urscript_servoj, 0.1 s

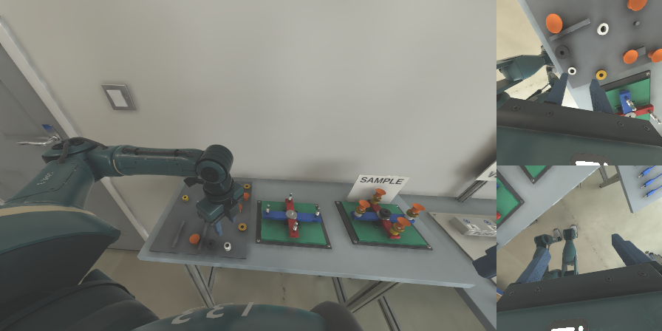R joints 108 71 -83 126 -70 106 -121, 331 -279 258, 0 0 -100, 0 -100 0, 110. L joints 73 60 -79 135 81 -93 149, 321 204 100, 1 0 -100, 97 -25 1, 40. Torso joints 413. Base. Camera 108 36 505, 72 33 -61, 42 -91 0
servoj([1.8913, 1.2319, -1.4504, 2.1991, -1.2261, 1.8423, -2.1183]) # right
rq_move(0) # right
servoj([1.2817, 1.0435, -1.3744, 2.3522, 1.4180, -1.6285, 2.6036]) # left
rq_move(162) # left
set_torso([0.413])
set_base([0.000, 0.000, 0.0000])

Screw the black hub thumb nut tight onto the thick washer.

servoj([1.2071, 1.1760, -1.4028, 2.4292, 1.3481, -1.5689, 2.5950]) # left
